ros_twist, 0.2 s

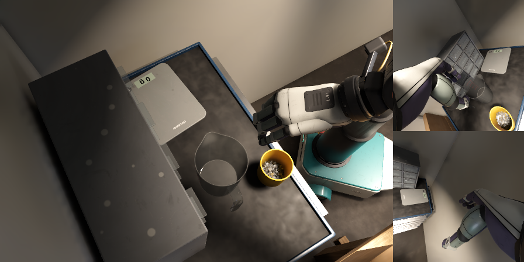R 443 84 1525, 0 0 -100, 100 0 0, 93, tips 15 -10 122, 21 103 119, 4 105 123, -13 105 119, -28 101 98. L 409 473 1272, 14 4 -99, -97 -21 -15, 48, tips 15 -16 122, 21 -79 123, 4 -79 123, -12 -79 120, -28 -82 106. Camera 480 755 1819, 11 -39 -92, -96 -27 -1

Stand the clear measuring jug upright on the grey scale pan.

right_twist: {linear: {x: 0.000, y: 0.000, z: 0.000}, angular: {x: 0.00, y: 0.00, z: 0.00}}
right_gripper: {position: 0.093}
right_thumb: {thumb_x: 0.000, thumb_y: 0.000, thumb_z: 0.000}
right_index: {index_x: 0.000, index_y: 0.000, index_z: 0.000}
right_middle: {middle_x: 0.000, middle_y: 0.000, middle_z: 0.000}
right_ring: {ring_x: 0.000, ring_y: 0.000, ring_z: 0.000}
right_little: {little_x: 0.000, little_y: 0.000, little_z: 0.000}
left_twist: {linear: {x: 0.084, y: 0.012, z: -0.215}, angular: {x: 0.03, y: -0.16, z: 0.23}}
left_gripper: {position: 0.040}
left_thumb: {thumb_x: 0.000, thumb_y: -0.027, thumb_z: -0.009}
left_index: {index_x: 0.000, index_y: 0.031, index_z: -0.005}
left_middle: {middle_x: 0.000, middle_y: 0.016, middle_z: -0.005}
left_ring: {ring_x: 0.000, ring_y: 0.000, ring_z: 0.000}
left_little: {little_x: 0.000, little_y: 0.000, little_z: 0.000}
